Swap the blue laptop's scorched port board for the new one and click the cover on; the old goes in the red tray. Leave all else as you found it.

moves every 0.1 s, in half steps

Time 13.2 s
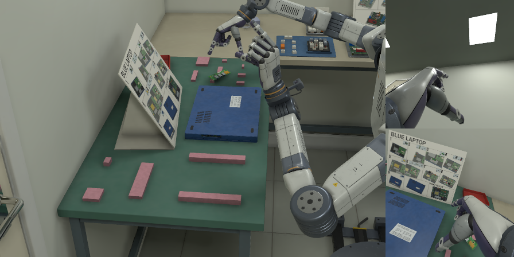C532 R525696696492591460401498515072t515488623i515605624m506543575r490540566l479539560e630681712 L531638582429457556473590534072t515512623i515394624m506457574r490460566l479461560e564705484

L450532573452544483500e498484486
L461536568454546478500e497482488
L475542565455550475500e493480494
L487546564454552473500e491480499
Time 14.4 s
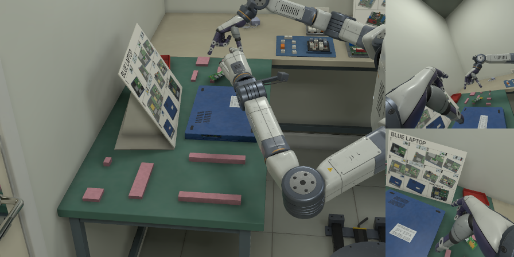C532 R525696696492592460401498515072t515488623i515605624m506543575r490540566l479539560e630681712 L530676615503558581536575445072t515512623i515394624m506457574r490460566l479461560e557694488

L486560503452486457500e482472520
L481556495455478460500e484472519
L476550488459472463500e486474519
L472542484462466466500e488476518
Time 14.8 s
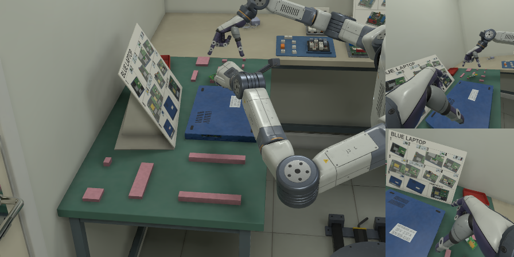C532 R525697696492592460401498515072t515488623i515605624m506543575r490540566l479539560e630682712 L527688614513577562561543433072t515512623i515394624m506457574r490460566l479461560e554689492

L468536481468462470500
L465530478472460475500
L467524477474460478500
L468516474477460481500
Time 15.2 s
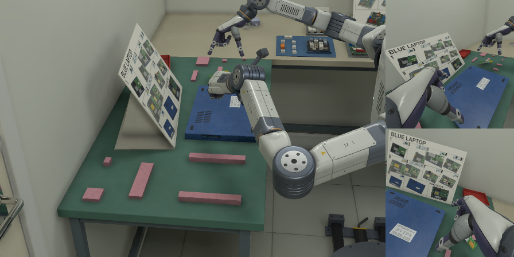C532 R525696696492592460401498515072t515488623i515606624m506543575r490540566l479539560e630682712 L521694610514586550582518446072t515512623i515394624m506457574r490460566l479461560e552684495

L468512474481462486500
L470508475487464488500
L473506476488466492500
L476504479491468493500
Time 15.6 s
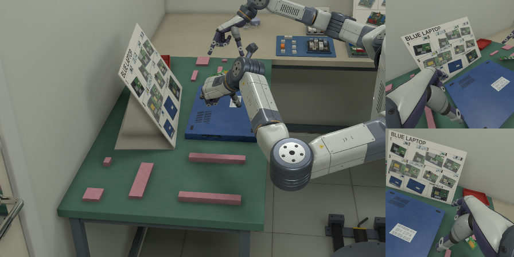C532 R525696696492591460401498515072t515488623i515605624m506543575r490540566l479539560e630682712 L515696604510589544594506467072t515512623i515394624m506457574r490460566l479461560e551681497

L480502482491474495500
L484500483494478496500
L488498486495482498500
L492500490497488499500
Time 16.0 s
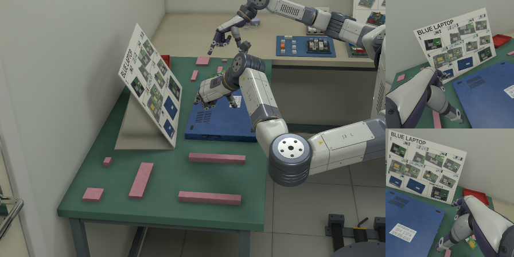C532 R525697696492591460401498515072t515488623i515605624m506543575r490540566l479539560e630682712 L511697601506591541598502481072t515512623i515394624m506457574r490460566l479461560e551679498

L496500495498494501500
hold
hold
hold
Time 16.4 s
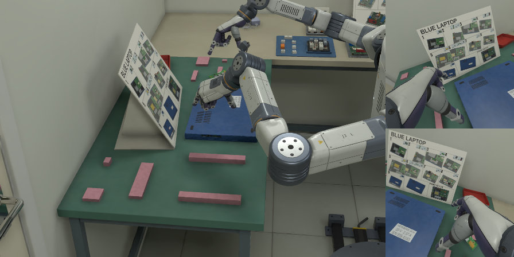C532 R525696696492591460401498515072t515488623i515606624m506543575r490540566l479539560e630682712 L511697600505591540599502485072t515512623i515394624m506457574r490460566l479461560e551678499

R500524500t500511501i500489501 L498522501t500489501i500511501
R500550500 L498548501
R500568500497500499500t500514501i500487501 L500566500499498498500t500486501i500513501
R498562501t500512500i500487500 L501562502t500488500i500513500
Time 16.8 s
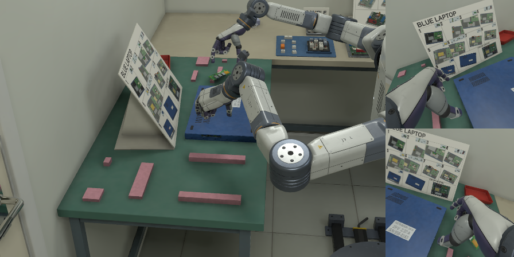C532 R525704696492591460401498515054t515499624i516594625m506543575r490540566l479539560e632683712 L510704600505591540599502485054t515501624i516406625m506457574r490460566l479461560e551682498

R500540500t500513500i500486500 L501540502t500487500i500514500
R500516500500502500500t500513500i500488500 L500518500t500487500i500512500
R502502499t500512500i500488500 Lt500488500i500512500
Rt500510500i500488500 Lt500490500i500512500
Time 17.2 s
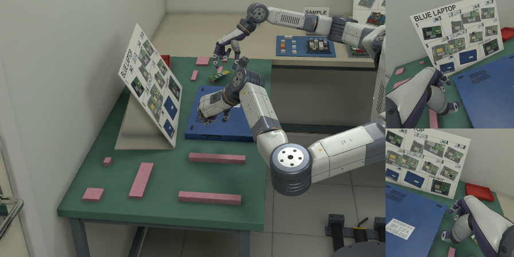C532 R525709696492591459401498515028t515517624i516575625m506543575r490540566l479539560e633685712 L510709600505591540599501485028t515483625i516425625m506457574r490460566l479461560e552685498

Rt500509500i500495500 Lt500491500i500505500
Rt500507500i499496500 Lt500493500i500504500
Rt500504499i500494499m500501499r500500499l500500499 Lt500496499i500506499m500500499r500500499l500500499
Rt501516496i502479495m501500497r500500497l500500498 Lt501484496i502520495m500500497r500500497l500500497
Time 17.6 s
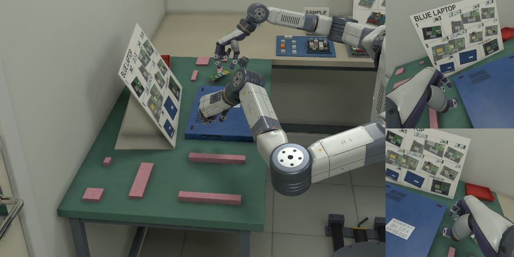C532 R525709696492591459401498515016t515525624i516568625m506543574r490540566l479539559e633685712 L510709600505591540599501486016t515475624i516433625m506457574r490460566l478461559e552685498

R496512502496500502500t500506499i500494499m500500499r500500499l500500499 L498512501504500498500t500494499i500506499m500499500r500500499l500500499
R492536501490500502500t501513497i501491497m500500498r500500498l500501498 L493536503512500497500t501488497i501509497m500500498r500500498l501500498
R489558500484500502500t500492502i499508502m500500502r500500502l500500501 L488558503518500497500t499508502i498491502m500500502r500500502l500500502
R487566499479500502500 L486566503521500498500i499492502
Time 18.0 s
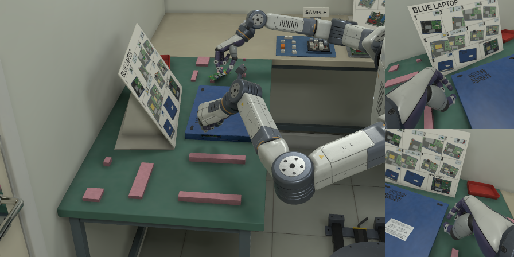C532 R524716696491588453401498516005t516532623i516561623m506543573r490540565l478539558e633687712 L509716601506588547599501486006t515469623i516439623m506457573r490460565l479461559e553690496

R488558496482500503500t499490502i499505501m500500502 L491556504516500498500i499492502l500500502
R494544496i499506501 L498542505t500504501i499495501
R498528494 L500528504
R500524496 L502524506
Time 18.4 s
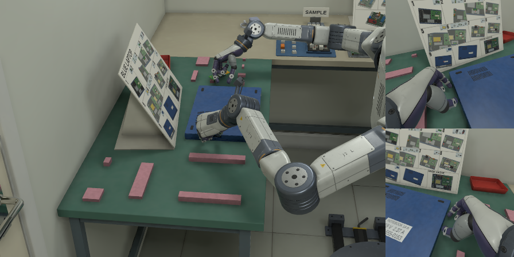C532 R522724695490584447401498516016t515525624i515568625m506543574r490540566l478539559e633691710 L508724602507585552599501486016t515475625i515432625m506457574r490460566l478461560e556697495

R500520489 L501522508
R498514484 L502516516e498504512
R497508482 L503510518e496500512
R497510488 L502508514
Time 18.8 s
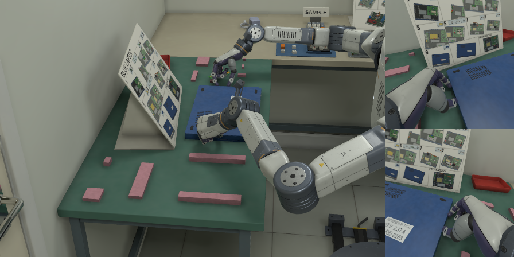C532 R522726693490585448401498516016t514525624i515568625m506543574r490540566l478539559e633692710 L509726605507585552599501486016t514475624i515432625m506457574r490460566l478461560e556698497

R498510486 L502510510
R498510479499498498500 L502508516
R497508477499498503500t502500501i500501501 L504506520502502504500t502500500
R497506477500498511500t504499501 L508502518505502511500t503500500
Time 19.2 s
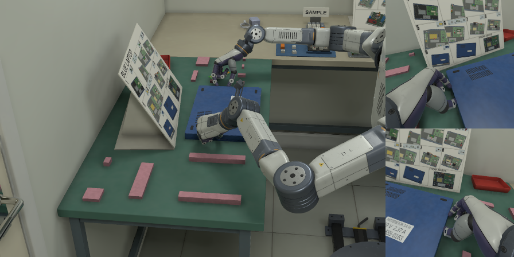C532 R522727692489585448401497516016t512525624i515569625m506543574r490540566l478539559e633692710 L508727605506585552599502486017t512476624i515433625m506457574r490460566l478461560e556698498

R500504478501496517500i501501501 L509502518505502517500t504499500
R500502478502496521500t505499501 L509500518505502522500t505499500i501498501
R499502477500496522500e524496505 L509500518505504522500
R499504477500496522500t505499500 L509500518505504522500t505498500
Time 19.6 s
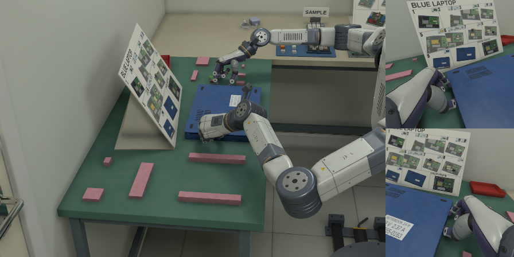C532 R522726692479584451403485516017t513525625i514570626m506543574r490540566l478539559e638692711 L508726605495585553598514487018t513477624i514431625m506457574r490460566l478461560e557701496

R498506479501496517500t506499500 L509502518505504517500t505498500
R498506479i502499500 L508502518t505498500
Ri502498500 Lt505498500
hold
Rt506499501i502498500
R496508480497496499500i502497500 L506504515502504499500t505498501i502501501
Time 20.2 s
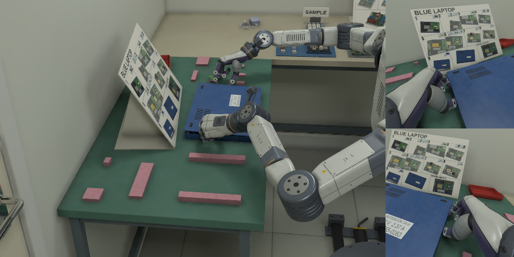C532 R522726693472583452404477516017t514525624i514570626m506543574r490540566l478539559e641691712 L509726605489583554597522487017t514476624i514430625m506457574r490460566l478461560e558703495

R495510487503496486500 L501506508493502488500
R492510492510498472500 L497508503482500477500i502502500
R492508490521502472500 L496506506470498480500i502501500e471452540
R495506487529502482500i502498499 L500502511466498490500i501501500
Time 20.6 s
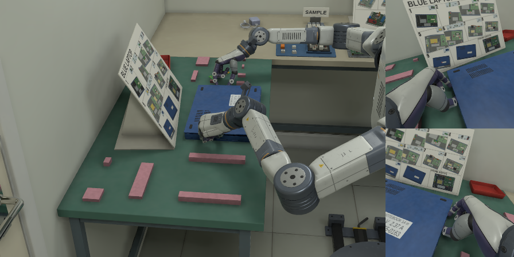C532 R522726693483589457402489516016t516525625i515569626m506543574r490540566l478539559e636690711 L508727605497589546599510486016t517474625i516431626m506457574r490460566l478461560e555698499

R498504486524502490500t504499500 L505500511473500498500t502500500i501501500
R499504487t503499500 L505500511i500502499
R499500487 L504496509t503501500
R499494487 L504490509
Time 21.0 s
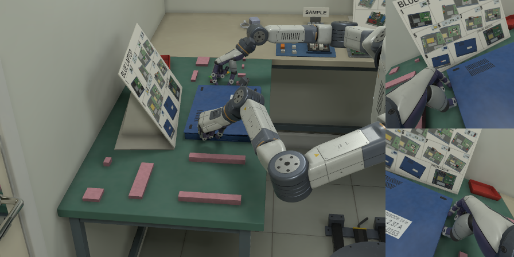C532 R522726692486594467402491516016t516525625i516568625m506543574r490540566l478539559e634689711 L508727605498594535599508486016t515474625i515431625m506457574r490460566l478461560e553694503

R498482490t500501500i499501501r500500499 L504478509t503501500
R499468492m500500499 L504466509
R501458491t500502499r500500498l501500499 L506460508
R501462491i500499500m500500498 L505460507
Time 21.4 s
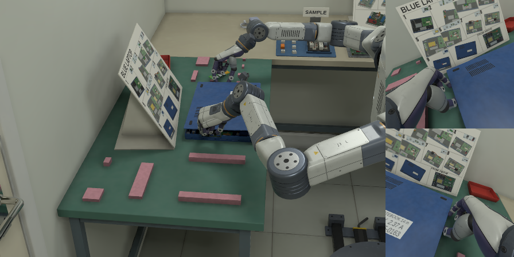C532 R522722692486594468402491516016t513525624i514570626m506543574r490540565l479539559e634688712 L508722605498594535599508486016t515475625i515432625m506457574r490460566l478461560e552692504

R499474492t502501500 L503472507
L503486507t503500499
hold
hold
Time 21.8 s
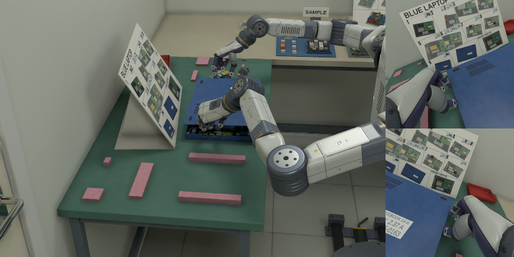C532 R522719692486594468402491516016t513525624i514570625m506543572r490540565l479539558e634687712 L508719605498594535599508486017t515476624i515432625m506457574r490460566l478461560e552690504

hold
R498494479 L502494495t501500500i500501500l500500499
R496490463t502500500m500500501 L500490478t500500501m500500499r500500499e502488473
R490488435 L497486450
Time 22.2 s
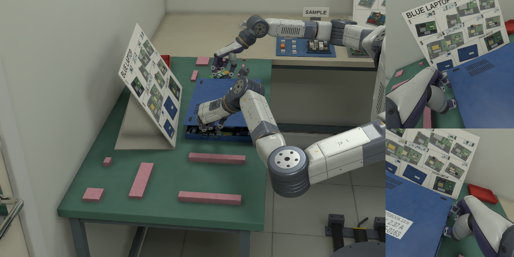C532 R521718689486594467402491516016t513525624i514570625m506543573r490540565l479539558e633687712 L508718602497594535599508486017t514476624i515432625m506457574r490460566l478461559e552690502

R486486408 L492486423m500500498l501500499
R482490382 L487490395
R480496368 L485496381t502498500r500500499
R481500359 L484498372e548488390
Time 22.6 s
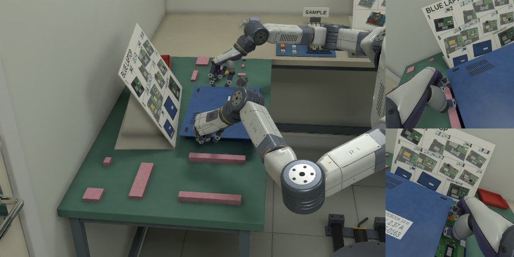C532 R518717668486594468402491516016t513525624i514570625m506543573r490540565l479539558e626690709 L505716581497594535599508486016t514475624i515432625m506457572r490460565l479461558e557689486

R482498361 L485500374
R482498361 L485500374
R480498363e423524456 L486500376
R480498361e420524448 L486500376m500500501
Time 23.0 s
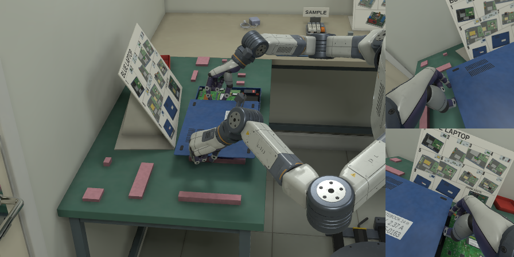C532 R514717644486594467402491516016t513525624i514570625m506543573r490540565l479539558e614696702 L501717557497594535599508486016t514475624i515432625m506457572r490460564l479461558e568686467

R480500363e417520441 L484498377
R482500362 L484500377
R482500362 L484500377
R481500365 L485502379
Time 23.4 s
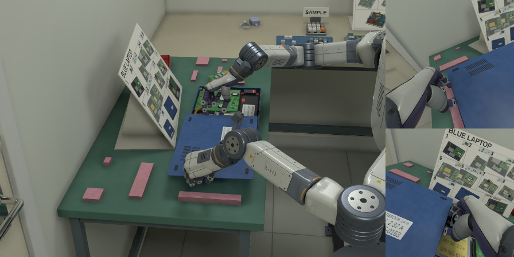C532 R511717619487594467402491516016t513525624i514570625m506543573r490540565l479539558e599700691 L498717532498594535599508486016t514475624i515431625m506457573r490460564l479461558e580683454

R482504371 L485504385
R485514389 L488516403
R489526411 L491526426
R494536438e479516459 L495536450e521496487
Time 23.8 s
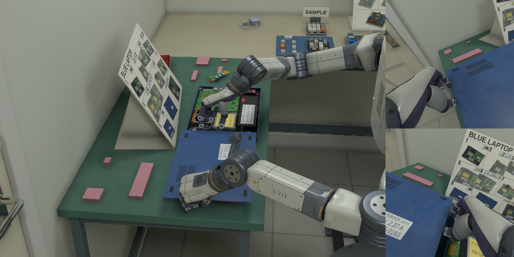C532 R508721601487594468402491516016t513525624i514570625m506543573r490540565l479539558e588704677 L495721514498594535599508486016t514475624i514431625m506457573r490460564l479461558e589681447

R495540457e489516474 L497538471
R498534473 L498532486
R499524481 L500526496
R500518489 L500518500
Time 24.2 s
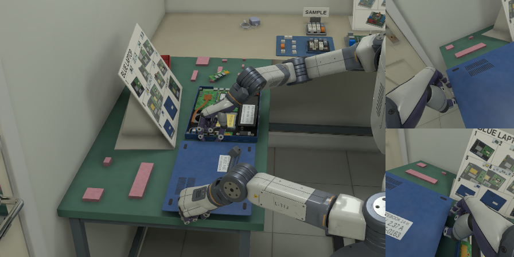C532 R507727597486594468402491516016t513525624i514569625m506543573r490540565l479539558e587706674 L495727510498594535599508486016t514475624i515431625m506457573r490460564l479461558e591681446

R502516495 L501516502
R503512501 L500510500
R502504506 L501506497
R502500510 L499502492t501500500
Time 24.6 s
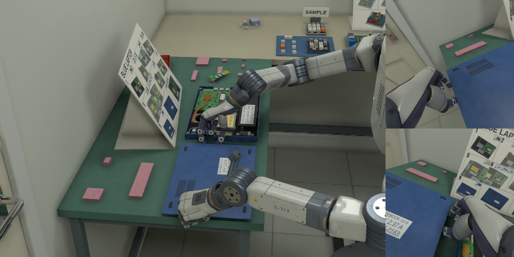C532 R508729597486593467402491515016t514525624i515569625m506543573r490540565l479539558e588707674 L495729509498594535599508486016t515475624i515432625m506457573r490460564l479461558e591682446

R502500516 L498500486
R503498523 L497496477
R504496524t500499500m500500501r500500502l500500501 L496494476t500501500i500499500m500500501r500500502l500500501
R503496518 L497494482
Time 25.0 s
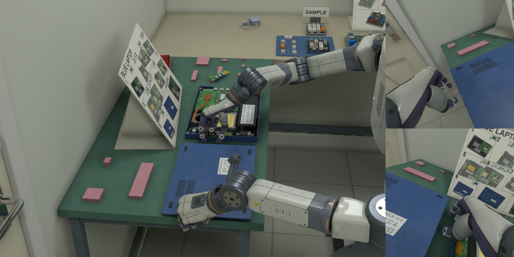C532 R508728601487593467402491515016t515525624i515569625m506543573r490540565l479539559e590707676 L494728505498594535599508485016t515475624i515432625m506457573r490460565l479461559e592682445

Rr500500501
hold
hold
Rt500499500i500502500
Rt500492501i500508501
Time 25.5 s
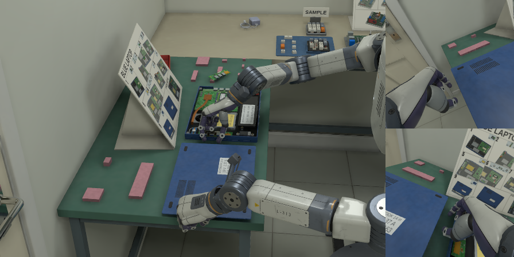C532 R508728602487593467402491515018t514524624i515570626m506543574r490540566l479539559e590707677 L494728505498594535599508485017t515475624i515431625m506457574r490460566l479461559e592681445

Rt500483502i499522502
Rt501472500i499528499
Rt501474498i500520498
Ri502511498
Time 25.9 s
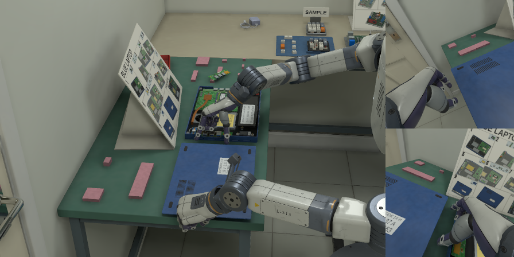C532 R508728602487593467402491515059t515495625i514595627m506543574r490540566l479539559e590707677 L494728505498594535599508485017t515475624i515431625m506457574r490460566l479461559e592681445

Rt500492498i501508498
Rt500495499i501508498
Ri500507498
hold
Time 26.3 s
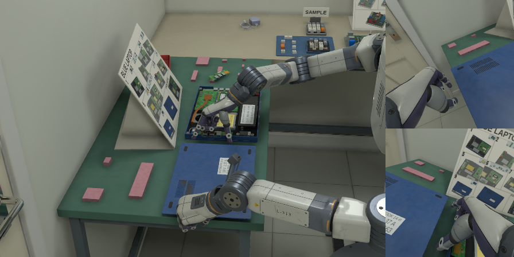C532 R508728602487593467402491515070t515488623i515604624m506543574r490540566l479539559e590707677 L494728505498594535599508485017t515475624i515431625m506457574r490460566l479461559e592681445

Rt500499500
hold
R500498500500502500500t500511501i500488501 L500498500
R500494500502508499500t500513501 L500494500
R500486500504518498500t500514501i500487499 L500486500
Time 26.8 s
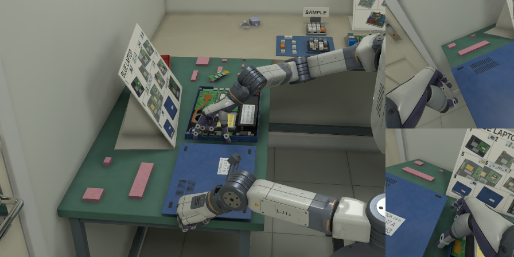C532 R508728602486594467402491517059t515495624i515595625m506543574r490540566l479539559e590707677 L494728505498594535599508485017t515475624i515431625m506457574r490460566l479461559e592681445

R500478500507530495500i500487488 L502476499
R502472499508538494500i500486483 L502468499
R502470499508544492500t500500497i501489485e461478458 L500462500
R501470502508548492500t500505494i501491493 L498462501
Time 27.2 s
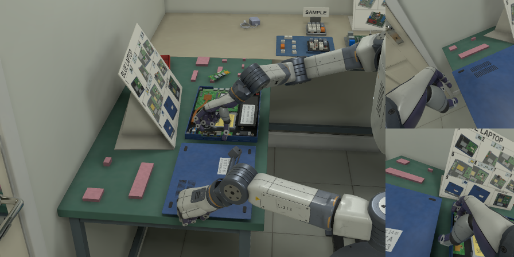C532 R508724602483595474407493535042t515504625i516579611m506543574r490540566l479539559e584705671 L494723505498594535599508485017t515475624i515431625m506457574r490460566l479461559e592680445

R500474504507550491500t501511486i502490499 L498462501
R500480506504550490500t501511484i501495500 L500472500
R501484508502552488500t501509488i501495500 L499478498
R501488513499554487500t500509494 L499488498
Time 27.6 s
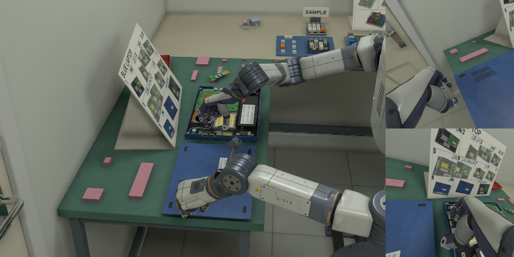C532 R509719604482597483426497567025t517516608i517570608m506543574r490540566l479539559e578702661 L494716505498594535599508485017t515475624i515431625m506457574r490460566l479461559e592679445

R502492514498556486500t501510498e472470459
R501498517497554486500t500500499e469436482
R499498518497552486500t500497500i500499500m500500499r500500499l500500499e470408501
R501504517497548486500t500502500m500501500r500500501l500500501e475406502
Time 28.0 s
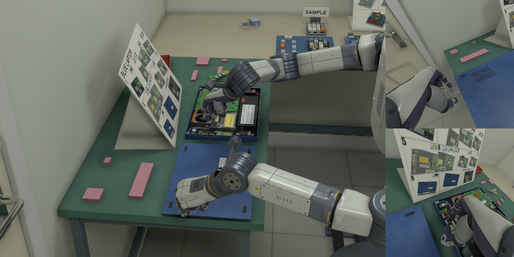C532 R509718607485598487454505589019t517521607i518567608m506543574r490540566l479539559e572692657 L494716505498594535599508485017t515475624i515431625m506457574r490460566l479461559e592679445

R500506515498546486500t500503500r500500501e476412488
R500512511500542485500t501505500m500500501l500500501e481430480
R499514509501538487500t500500499r500500499l500500499e486448476
R499518507503534486500m500500499e487460469
